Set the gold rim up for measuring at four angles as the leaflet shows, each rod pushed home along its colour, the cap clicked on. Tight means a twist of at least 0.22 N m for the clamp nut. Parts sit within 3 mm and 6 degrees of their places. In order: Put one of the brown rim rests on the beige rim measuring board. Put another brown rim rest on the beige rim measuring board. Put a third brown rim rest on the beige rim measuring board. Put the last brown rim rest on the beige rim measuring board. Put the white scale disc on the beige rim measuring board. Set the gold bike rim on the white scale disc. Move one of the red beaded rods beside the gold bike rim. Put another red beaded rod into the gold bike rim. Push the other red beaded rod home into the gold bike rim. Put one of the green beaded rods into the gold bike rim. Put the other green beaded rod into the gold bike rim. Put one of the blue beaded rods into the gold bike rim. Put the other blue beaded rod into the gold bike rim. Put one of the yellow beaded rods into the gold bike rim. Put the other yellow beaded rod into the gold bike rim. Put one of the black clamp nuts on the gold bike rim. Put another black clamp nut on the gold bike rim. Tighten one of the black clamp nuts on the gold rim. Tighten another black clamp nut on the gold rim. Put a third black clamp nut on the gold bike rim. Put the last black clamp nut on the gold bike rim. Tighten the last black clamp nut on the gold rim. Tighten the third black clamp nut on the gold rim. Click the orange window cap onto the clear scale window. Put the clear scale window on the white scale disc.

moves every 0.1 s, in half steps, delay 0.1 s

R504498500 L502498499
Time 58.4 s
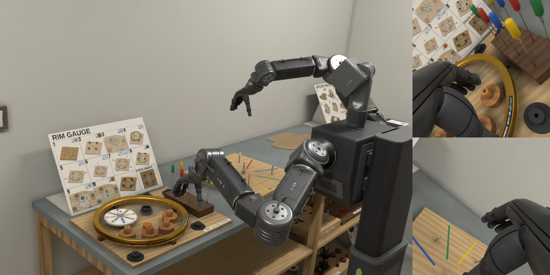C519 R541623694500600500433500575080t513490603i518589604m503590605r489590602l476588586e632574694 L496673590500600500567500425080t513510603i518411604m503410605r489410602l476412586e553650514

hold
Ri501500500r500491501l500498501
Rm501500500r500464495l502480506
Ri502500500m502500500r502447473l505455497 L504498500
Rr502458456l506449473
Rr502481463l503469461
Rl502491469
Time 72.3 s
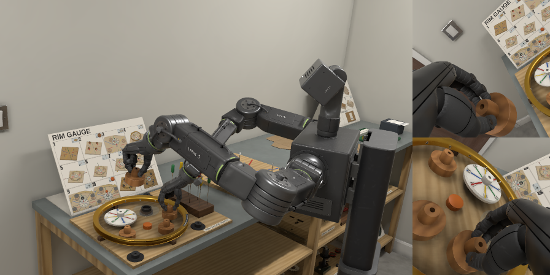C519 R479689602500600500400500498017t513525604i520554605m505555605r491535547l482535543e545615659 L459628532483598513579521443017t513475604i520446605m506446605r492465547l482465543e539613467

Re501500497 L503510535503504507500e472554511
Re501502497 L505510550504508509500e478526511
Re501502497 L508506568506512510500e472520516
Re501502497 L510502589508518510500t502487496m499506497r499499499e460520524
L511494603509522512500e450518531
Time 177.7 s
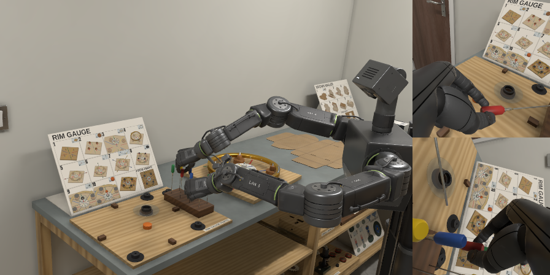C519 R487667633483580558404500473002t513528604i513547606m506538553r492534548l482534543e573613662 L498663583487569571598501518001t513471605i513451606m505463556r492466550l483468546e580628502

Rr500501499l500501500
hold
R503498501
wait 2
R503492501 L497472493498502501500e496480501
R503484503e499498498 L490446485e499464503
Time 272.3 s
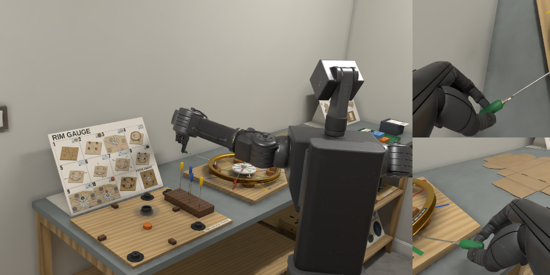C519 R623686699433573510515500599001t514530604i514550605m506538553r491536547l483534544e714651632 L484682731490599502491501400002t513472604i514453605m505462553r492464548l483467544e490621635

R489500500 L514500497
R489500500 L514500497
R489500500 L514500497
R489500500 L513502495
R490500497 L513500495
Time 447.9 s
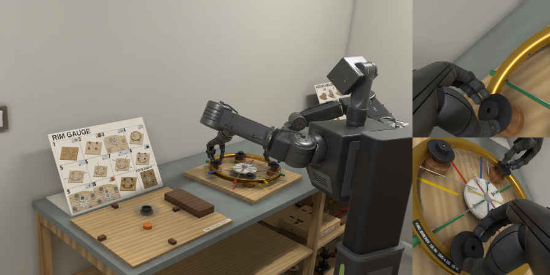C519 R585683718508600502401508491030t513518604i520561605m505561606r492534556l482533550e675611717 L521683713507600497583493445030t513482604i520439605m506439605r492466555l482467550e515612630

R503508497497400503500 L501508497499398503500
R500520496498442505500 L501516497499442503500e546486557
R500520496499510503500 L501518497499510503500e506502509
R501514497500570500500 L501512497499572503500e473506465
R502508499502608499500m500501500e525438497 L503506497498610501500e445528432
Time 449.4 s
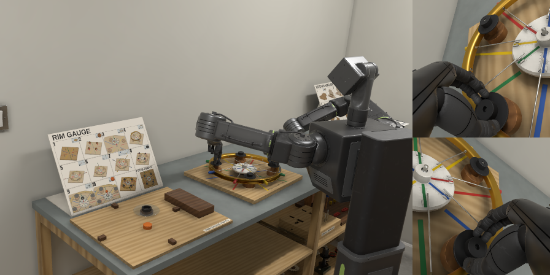C519 R585685718501600494462506592028t513518604i520559605m505559605r492534556l482533550e664611716 L521685713497600493468492405030t513482604i520439605m506439605r492466555l482467550e510620622

R504508500501642497500i500504501m500503501e364436425 L504506499501646497500e538548584
R504506500502626499500e380450425 L506506498502632495500
R504506500502588499500i500505501 L504506499503592497500i500502501
Rm501504502 L504506499501550497500
Ri500506502
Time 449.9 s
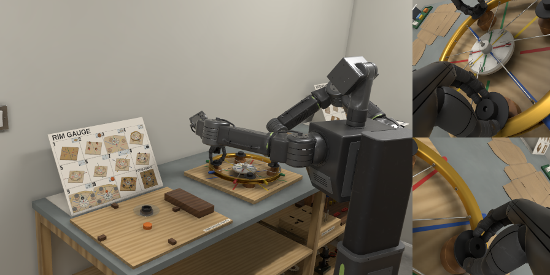C519 R585685718497600494540506591029t513518604i520559605m505560605r492534556l482533550e641599704 L521685713495600498409495460029t513482604i520440605m506439605r492466555l482467550e516629635

hold
hold
Ri500506501
Li501499500
R503504503i500507500 L502502499
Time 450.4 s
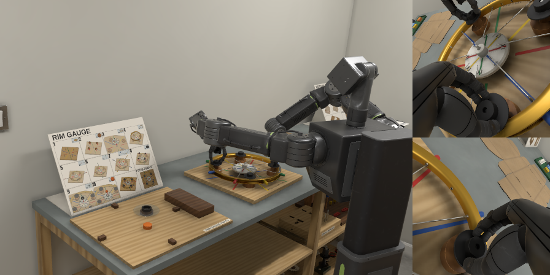C519 R585684718497600495544506589029t513518604i520559606m506561606r492534556l482533550e639598703 L521685713495600498407495464029t513482604i520441606m506439605r492466555l482467550e517629637

R505492502m500503500 L502490499
R505486502500484500500e510484498 L502482499501484502500i500498500
R504484500500446500500i501505500e532472504 L502482499501444502500i500498500
R504486499500404500500i500497500m500499500e561480523 L504486499501402502500i500499500
R504492494500376500500i500495500m500498500e597516554 L503492497500372500500
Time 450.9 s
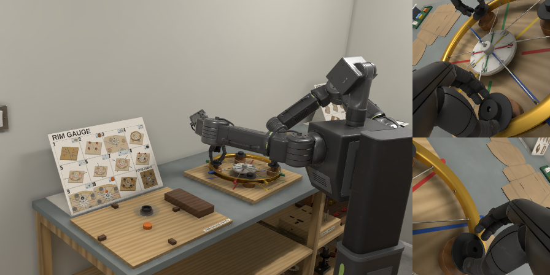C519 R585683718499600494531506595034t513518604i520566606m506563606r492534556l482533550e641596703 L521683713494600496413493451030t513482604i520439606m506439605r492466555l482467550e515628635

R503496497501364502500e621546570 L503494497502360499500
R503500501501364502500i500498499m500498499 L504496500504360499500
R503500503501366502500 L506498500504364499500
R503500501501366502500 L506498500504364499500e507444495
R503498497499366503500 L504496499504364499500
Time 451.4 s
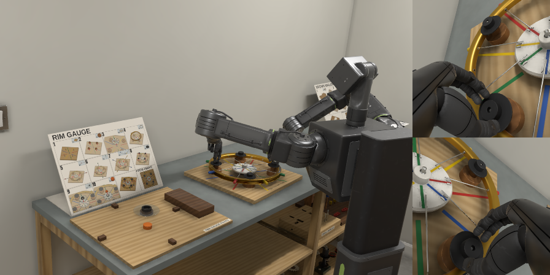C519 R585683718504600495446507584030t513518604i520561605m506560605r492534556l482533550e660600712 L521683713498600492486492401030t513482604i520439606m506439605r492466555l482467550e510617622

R503498497499370503500e567524516 L502494499504366500500
R502496499500374504500 L501494502505370502500
R501498502500378504500e548572524 L501496502503372503500
R499498503500378504500 L501498502501374504500
R501498502497376503500 L500498500501370502500e549488586
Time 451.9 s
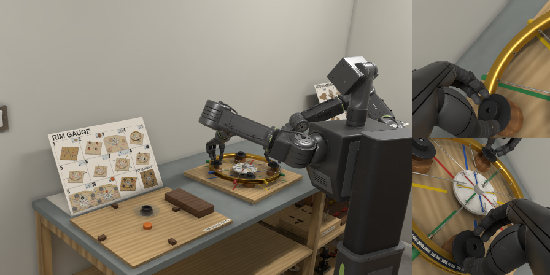C519 R585683718508600500401508513030t513518604i520561605m506560605r492534556l482533550e673605715 L521683713505600495567493426030t513482604i520439606m506439605r492466555l482467550e513611627

R503498501497368503500 L501498497499364503500e570472599
R503502497497378503500 L503502497499376503500e577466596
R502514495498412505500 L503512497499412503500
R500520496497468503500 L503520497499468503500e533492539
R499518498501538502500 L501518497498538501500e495498493
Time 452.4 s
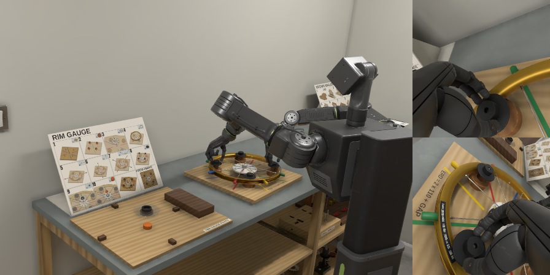C519 R586684718505600503419506441030t513518604i520561605m506560605r492534556l482533550e672623719 L521684713507600500600494495030t513482604i520439606m506439605r492466555l482467550e524606643

R499510498500590500500 L501510497498590501500e461508451
R502506499502616499500i500500501m500501501 L503508497498618501500e435538423
R500506500500622500500e504410488 L502508499500624500500e431550413
R503508501498620501500e494432490 L500508500499626498500e439554412
R503508501499622503500e486464493 L500508500499626498500i500502500e451548420
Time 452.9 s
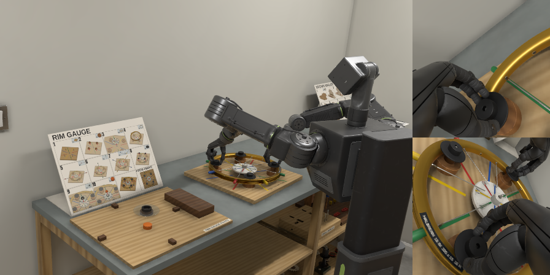C519 R585685718507600501400507496029t513518604i520560605m506560605r492534556l482533550e675615718 L521685713505600497580494440030t513482604i520438605m506439605r492466555l482467550e518609635

R503508501501626502500i499502501e474486495 L502508499498630501500
R503508501501630502500m499501501e458502497 L502508499500634500500
R501508504503634501500e440506496 L502508499500638500500
R501508502503634501500e420498489 L499508498500636500500
R501508502502634499500e400482477 L498508501502636499500
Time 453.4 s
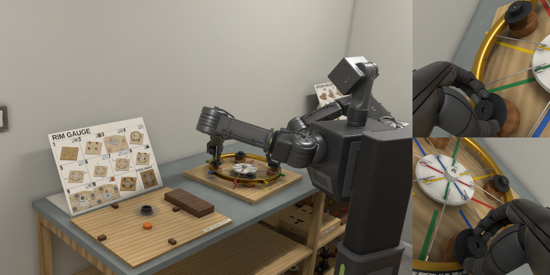C519 R586685718504600495431506572029t513518604i520560606m505560605r492534556l482533550e670610717 L522685713500600493504493400029t513482604i520440605m506439605r492466555l482467550e511615623

R503508501502636499500e384464462 L497508499502640499500
R503508501501640497500i500503500m501502500e369444442 L499508498501646497500
R504508500501642497500m501503500e366442429 L503508497501648497500
R504502500501628497500e382448426 L504502499501634497500
R504490500502588499500i500504501m501504501 L506492498501592497500
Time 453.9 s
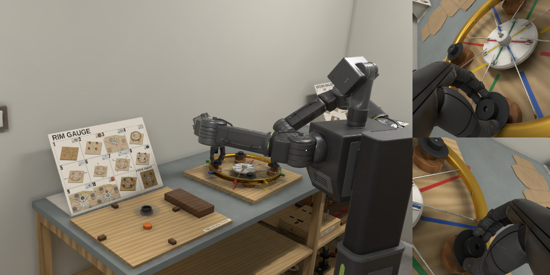C519 R585685718499600494516507598028t513518604i520559605m505559605r492534556l482533550e649603710 L521685713494600496422493438030t513482604i520439605m506439605r492466555l482467550e512626629

R503482501502532499500i500505501 L504484500499534498500
R503482501502464499500 L504482499498462501500
R504486499500410500500i500501500m500499500 L506484498499408503500
R504492494500376500500i500498500e593514549 L504490494501374502500e461464419
R502496495501364502500m499498500e613532561 L503494497502360499500i500499500e473450427
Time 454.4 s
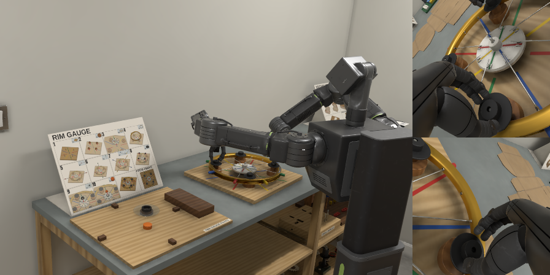C519 R585683718500600494516506599032t513518604i520563606m506562606r492534556l482533550e644596704 L521683713494600495422492437029t513482604i520440605m506439605r492466555l482467550e513627631

R502500499501362502500i500498500 L504496500504358499500
R503500503501362502500 L505498502504358499500
R504500500499362503500 L506498500504362499500e503452492
R503498497499364503500e581518519 L504496499506362500500
R503498497499368503500e565524517 L502496499504366500500
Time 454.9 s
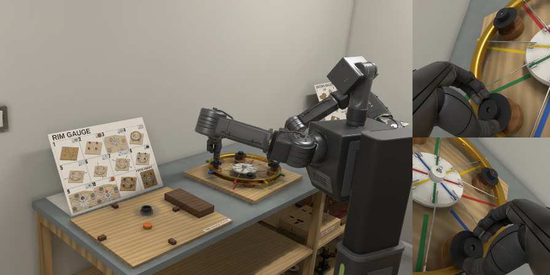C519 R585683718506600495431507572030t513518604i520561605m505561606r492534556l482533550e664600713 L521683713500600492506492401030t513482604i520439605m506439605r492466555l482467550e510616622

R500496500500374504500e552540518 L501494502505370502500
R499498503500378504500e547584526 L499496503503372503500
R499498503500380504500e543614528 L501496502501374504500
R503498501498376505500 L502498499501370502500e553480589
R504498500497368503500 L503498497499364503500e573462602
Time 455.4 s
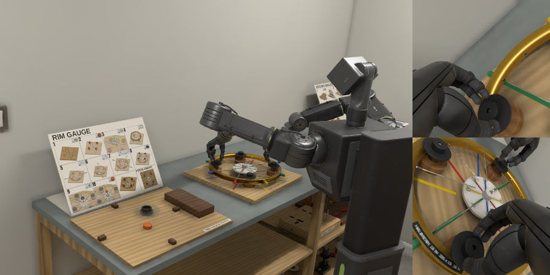C519 R585683718508600501400508495030t513518604i520561605m505561606r492534556l482533550e675610717 L521683713506600497580493440030t513482604i520439605m506439605r492466555l482467550e514612630

R504504499497380503500 L503504497499378503500e581456599
R500514496497416503500 L501512497499416503500
R500522496497476503500 L499518498499476503500
R500518496501544502500 L499516498499544503500e493496488
R501510497500594500500 L501510497498594501500e458512448
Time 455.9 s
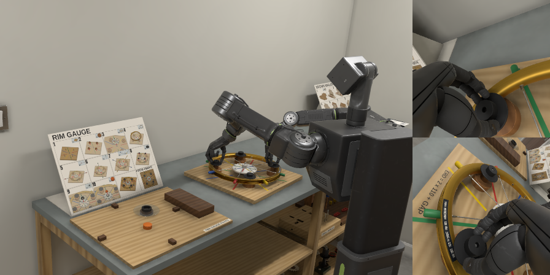C519 R585685718505600503419506442029t513518604i520560605m505560605r492534556l482533550e672626719 L521685713506600500600494494030t513482604i520440605m506439605r492466555l482467550e525607644

R502508499502618499500 L503508497498620501500e436538420
R501508502500624500500e504416490 L502508499497630499500e432546411
R501508502498626501500i500502500e494440491 L500508500499632498500i500502500
R503508501499628503500e485470495 L500508500499634498500e454542422
R503508501501632502500i500503501e471494499 L502508499500636500500e463542435
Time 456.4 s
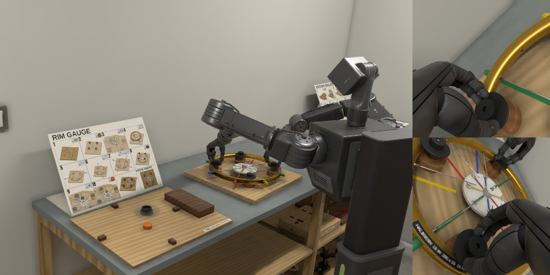C519 R585685718507600499401507515029t513518604i520559605m505560605r492534556l482533550e675614718 L521685713504600495566494425030t513482604i520439605m506439605r492466555l482467550e515611631

R503506501501634502500m501501501e454502497 L504508499500638500500
R501506502501636502500e431500493 L501508497500638500500
R501506502503638501500e410486484 L497508499500640500500
R501508502502640499500i499503501e384462469 L497508499502642499500m499500501
R503508501502642499500m500502501e371442452 L498508501501644497500
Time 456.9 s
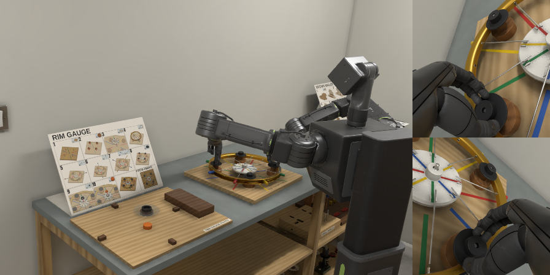C519 R586685718503600494451507587028t513518604i520559605m506559605r492534556l482533550e667612717 L521685713498600493480492402029t513482604i520440605m506439605r492466555l482467550e510618622

R503506501501642497500m500503501e361430433 L502508499501648497500i501500501
R504506500501642497500i500505501e366436422 L504508499501648497500
R504506500501614497500e394460435 L506508498501618497500
R503506501502572499500m500504501 L506508498501574497500m501499500
R503506501502534499500i500506501
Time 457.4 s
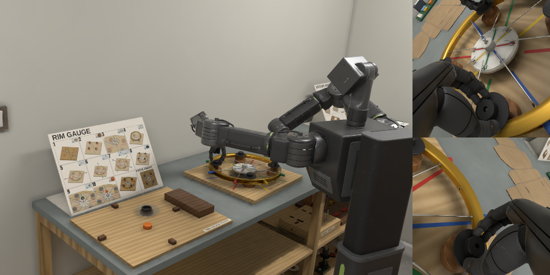C519 R585685718498600494536507593028t513518604i520559605m506560605r492534556l482533550e643600706 L521685713494600498411494456029t513482604i520440606m505440605r492466555l482467550e515629634

L504506499
Ri500507501 L504506499498506501500
Ri500507501 Li500499500
Ri500507501
Ri500507501 Li500498500
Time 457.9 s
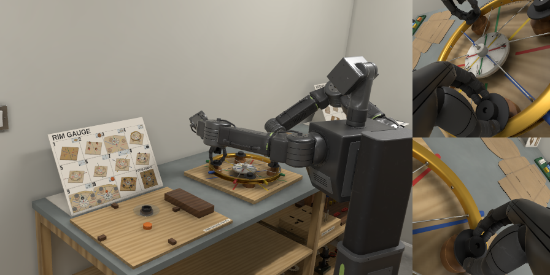C519 R585685717498600495544506589029t513518604i520559605m505561605r492534556l482533550e639599703 L521685713495600498407495464029t513482604i520441605m506440605r492466555l482467550e517630637

Ri500508501
R505498502 L502496499
R505486502m500503501e501484493 L502486499500498500500i500497501
R506484504501470502500e516472496 L502482499501468502500m500499500
R503484503501426502500i501502500m499500500e542470509 L502482499501424502500i500499500e468472442
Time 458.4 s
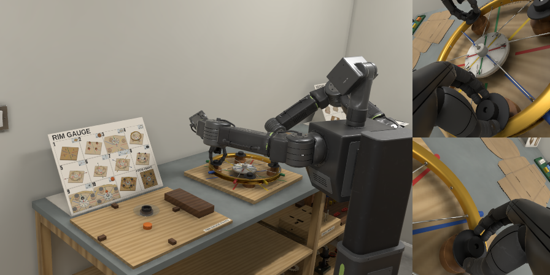C519 R585684718498600495544506590033t513518604i520566606m505563606r492534556l482533550e640599703 L521684713495600497407494464030t513482604i520439606m506439605r492466555l482467550e517629637

R503490497500386500500i500496499m500498499e582500543 L503488497501384502500i500501500e459460419
R502494495500366500500i500494499e609528562 L502492495500362500500m500501500e466450421
R503498497500362500500 L504496499502358499500i500501500e478440435
R503500501501362502500i500498500m500499500 L504498500504360499500
R503500501499364503500 L506498500504364499500e502440484
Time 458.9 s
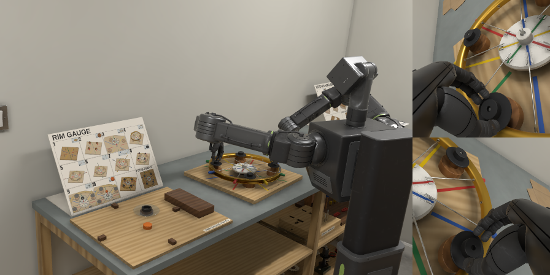C519 R585683718503600494471506595030t513518604i520561605m505561605r492534556l482533550e654598709 L521683713496600492460491409030t513482604i520439606m506440605r492466555l482467550e510621624

R503498497499366503500e590522526 L506496498506364498500
R503496497499368503500e584538527 L504496499504366499500
R504498499500372504500e571550526 L503496501504368500500e521478541
R503498501500376504500e555562523 L501496502503370503500
R501498504500376504500e545594525 L501496502501370504500
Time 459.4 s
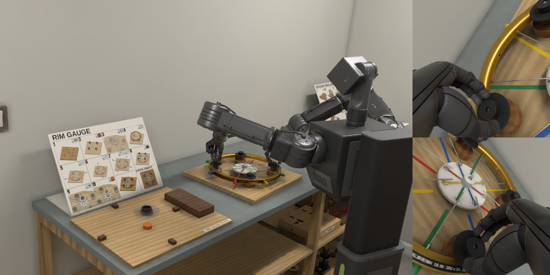C519 R586683717508600497407508537030t513518604i520561605m505561605r492534556l482533550e671603715 L521683712504600493546492412030t513482604i520439606m506440605r492466555l482467550e512611624

R499498503500374504500 L500496500501368504500e546490583
R501498502497366503500 L499498498499362503500e562480596
R502500499497362503500 L501500497499358503500e584464607
R503506497495386504500 L501506497499384503500e578470594
R500518496 L504516499
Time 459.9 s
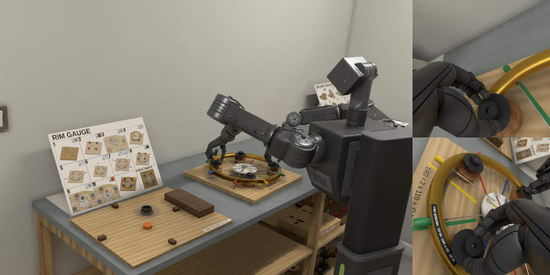C519 R586683718507600504412508453030t513518604i520561605m505561605r492534556l482533550e675621719 L521683713508600499598492482030t513482604i520439606m506440605r492466555l482467550e521608639

R500520496499498503500 L501518497499498503500
R500516496501562502500 L501516497499564503500
R501508497502606499500e536442499 L503510497498608501500e446516435
R502508499500624500500e523414493 L504510499498628501500e427546415
R501508502500626500500e504414490 L503510501497632499500e429552408
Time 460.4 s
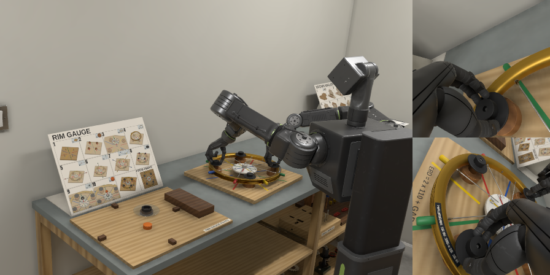C519 R586685718506600503406507466029t513518604i520559605m505560605r492534556l482533550e674623719 L521685713505600499594494468030t513482604i520439605m506440605r492466555l482467550e523606642

R501508502499624503500i500502501e500456494 L500510500499630498500i500501500
R503508501499624503500m500501501e493494499 L500510500499628498500
R503508501501628502500i500503501 L502508499500632500500e464540437
R501508504501634502500 L502508499500636500500m500499500e472546451
R501508504501636502500e433500494 L499508498500638500500
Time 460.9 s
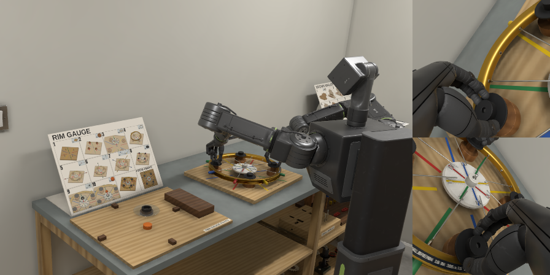C519 R586685717506600497412507548030t513518604i520560605m505560605r492534556l482533550e675614718 L522685713503600494535493407029t513482604i519441605m505440605r492466555l482467550e512613626

R501508502501636502500e410480484 L497508499500638500500
R501508502502638499500m500502501e383446467 L497508499500640500500i501498501m500499501
R503508501501640497500i499503501e364422446 L500508500502644499500
R503506501501644497500i499504501m500503501e359422432 L502508499501650497500i501498501
R505506502501644497500e362432419 L504508499500650496500
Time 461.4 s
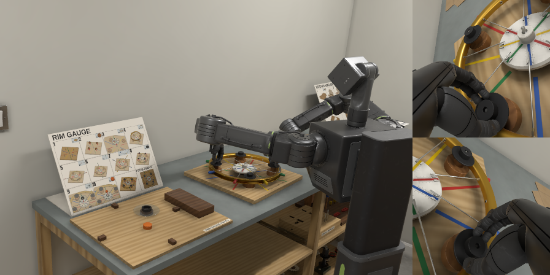C519 R585685717500600493485507599028t513518604i520559605m505559605r492534556l482533550e658608714 L521685713495600494446492416029t513482604i520440605m506440605r492466555l482467550e510623624

R505498502502616499500i500505502m500504502e395450430 L506500500500620496500i501498500
R505486502502572499500 L506488500501574497500
R505484502502504499500i500506501 L506482500500504500500m499500500
R505484502502440499500 L504482499501438502500i500499500
R505490496500392500500i500499499m500499499e572492534 L503486497501390502500i499501500
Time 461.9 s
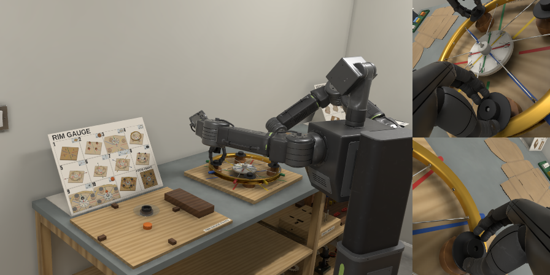C519 R585684718498600494537506592032t513518604i520564606m505563607r492534556l482533550e641598703 L521684713495600497410494457030t513482604i521438605m505439605r492466555l482467550e516629636

R502492495500368500500i500497499e601516552 L502492495500364500500m501500500
R500498496501360502500m500498499e610524553 L503496497502356499500m501500500
R502500499501358502500 L504498500504356499500
R503500501501360502500e603524536 L506498500504358499500
R504498499499360503500 L506496500506358498500e507460506
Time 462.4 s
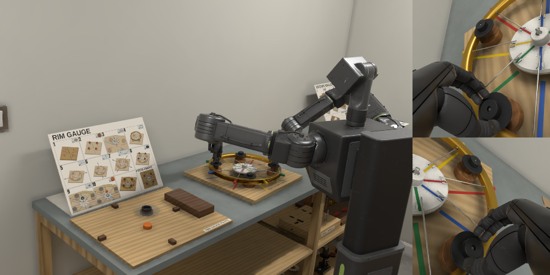C519 R585683718504600494453507588030t513518604i520561605m505561606r492534556l482533550e657598710 L521683713498600492478491403030t513482604i520439605m506439605r492466555l482467550e510621622

R504498499499364503500e575524522 L504496499504362500500
R504498499499370503500 L501496502505368502500
R500498500500378504500e553562524 L499496503503372503500
R499496503500378506500e549606530 L501496502503372503500e535484572
R499498503498374505500 L500498500501368502500e549474586
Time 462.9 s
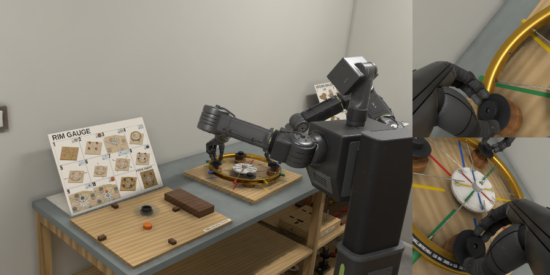C519 R586683717508600499402508519030t513518604i520561605m505561605r492534556l482533550e671602715 L521683713505600495562493422030t513482604i520439605m506439605r492466555l482467550e512614626

R503498503497368503500 L502498499499362503500e569460602
R504500499497364503500 L503498497499360503500e589446611
R503508497497390503500 L501506497499388503500e581460595
R500518496498434505500 L501516497
R500520496499504503500 L501518497499504503500
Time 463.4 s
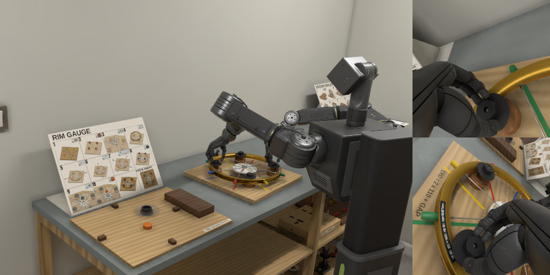C519 R586684718506600504420507440030t513518604i520561605m505561605r492534556l482533550e672623719 L521684713507600501600493496030t513482604i520439605m506439605r492466555l482467550e524607643

R500514496500568500500 L501514497499568503500
R501508497500608500500e533442497 L503510497498610501500e444520434
R500508500500622500500m500501500 L501510497498626501500e427550413
R501508502498624501500e502414488 L500508500497628499500e429554410
R503508501498622501500i500501501e496448491 L500508500499628498500e443544417
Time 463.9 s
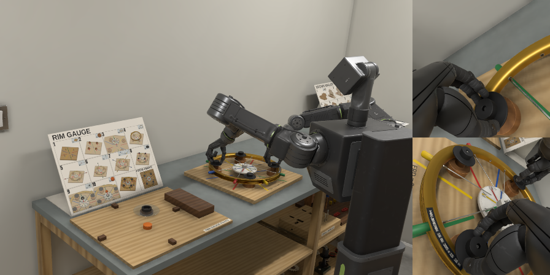C519 R585685718506600501402507484029t513518604i520559605m505560605r492534556l482533550e675618718 L522685713505600497587494451030t513482604i520438605m506440605r492466555l482467550e520608638

R503508501499622503500i500502501e488480496 L500508500499626498500i501501500e461526429
R503508501501624502500m500501501 L502508499500630500500m499498500
R501508504503628501500 L502508499500632500500
R501508504503630501500 L502508499500634500500i500500501
R501508502502630499500e418496490 L499508498500632500500m500499501e489550489
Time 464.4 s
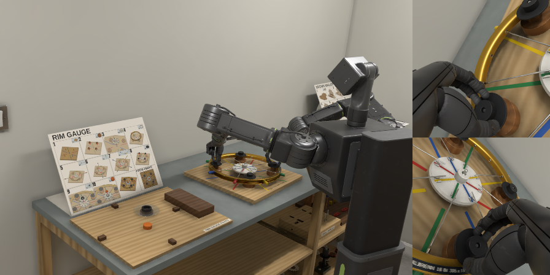C519 R586685718505600496422507562029t513518604i520560605m505560605r492534556l482533550e673612717 L522685713501600493519493402029t513482604i520440605m505439605r492466555l482467550e511614624

R503508501502632499500i500502501m501502501e394462471 L498508501502634499500e495562509
R503508501502638499500e374436454 L500508500502640499500e508568536
R503508501501642497500m501503501e362426435 L500508500501646497500i501499501e523568562
R504508500501646497500i499504501e362436424 L502508499501650497500i501498501m501499501e538558590
R504506500501624497500m500504501e386454429 L504508499500628496500
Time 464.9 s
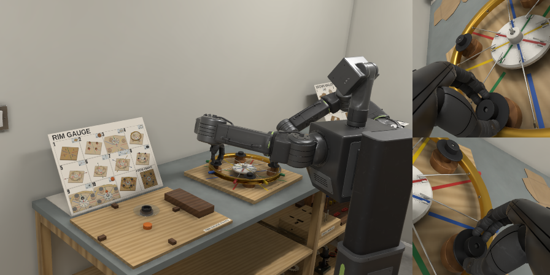C519 R585685718500600493500507600028t513518604i520559605m506559605r492534556l482533550e654605712 L521685713495600495434493426030t513482604i520440606m505439605r492466555l482467550e511624626

R504506500502582499500 L506510498501586497500
Li500499500
Ri500505502 L506508498
Ri500506502m500503502 Lm500499500
Ri500506501
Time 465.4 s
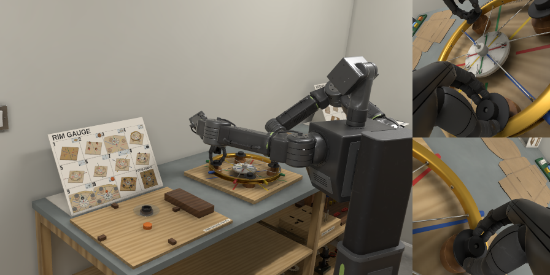C519 R585685717497600495544506590029t513518604i520559606m506561605r492534556l482533550e640599703 L521685713495600498407495464029t513482604i520441605m505440605r492466555l482467550e517629637

L504508499498502501500i500497500
R503508503i500506500
Ri500506500 Li500496501
Rm499502500 Lm500498501
R503500501 L502500499i501495501m500497501
R503490503e500486494 L502488499
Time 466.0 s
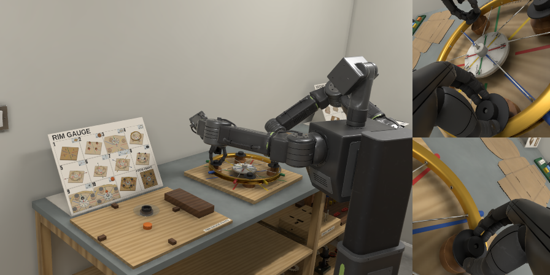C519 R585685718498600495544505590030t513518604i519561605m505561605r492534556l482533550e639599703 L521685713495600498407495464028t513482604i519441605m505440605r492466555l482467550e517629637

R503484503498478501500i501504501e513474495 L502482499499476503500i501494501
R503484503501434502500i501502500m501500500 L502482499499432503500
R504488499500392500500i500497500m501498500e577492536 L503486497501390502500i500501500m500501500
R504494494501364502500i500496499e609524562 L502492495502364499500i500503500e464454415
R503496497501358502500i500496500 L506494498504356499500
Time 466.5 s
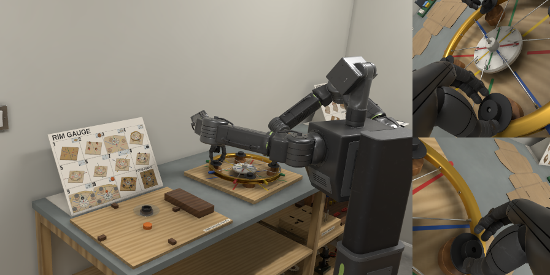C519 R585683718499600494520506598033t513518604i520564606m505562606r492534556l482533550e644595704 L521684713494600495420492441032t513482604i520436606m505438606r492466555l482467550e513626631

R504498500501360502500 L506496500504358499500i500502500
R503500501501364502500i500499500 L506498500504362499500e501438482
R503500497499366503500e591524528 L504498499504364499500e506468498
R503500497498366501500e578528523 L502496499504364499500
R504498499499370503500 L501496502504368500500
